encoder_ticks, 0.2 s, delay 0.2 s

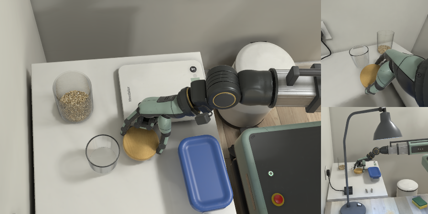R joints 10 83 72 61 16 -36 29, 735 -49 38, 33 47 -82, 82 -58 0, 53, tips 15 1 125, 15 93 126, 6 44 63, -10 42 56. Torso joints 507. Camera 845 260 923, -17 -40 -90, -98 15 12
2160,2997,72,61,2225,1641,2376,53,15,1,125,15,93,126,6,44,63,-10,42,56,507

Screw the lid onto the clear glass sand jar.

2181,3081,68,58,2265,1597,2415,38,17,26,124,17,68,126,6,45,63,-10,43,55,507
